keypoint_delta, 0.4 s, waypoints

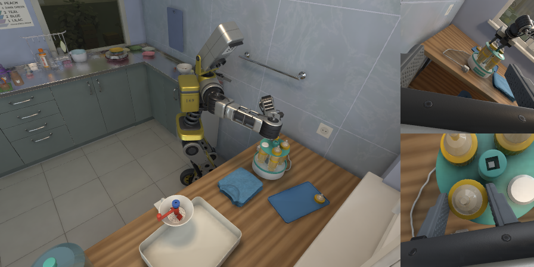R 454 771 963, 31 87 -39, -77 -1 -64, 50. L 214 683 1511, 74 7 -67, -59 -40 -70, 110. Base. Camera 988, 2 62 78, 100 -3 0

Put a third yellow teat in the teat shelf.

R500513500512500510489500490 L500500500 B500500500
